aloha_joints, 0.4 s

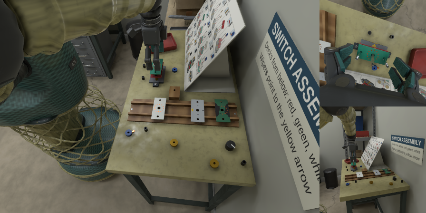R joints 127 29 65 123 -64 -70 85, 550 5 85, -1 0 -100, 6 100 0, 102. Torso joints 427. Camera 643 -550 521, -11 59 -80, 99 7 -8
[2.219, 0.501, 1.138, 2.140, -1.116, -1.219, 1.488, 0.91, 0.427]

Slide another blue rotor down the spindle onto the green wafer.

[2.295, 0.468, 1.133, 2.027, -1.002, -1.265, 1.729, 0.45, 0.427]
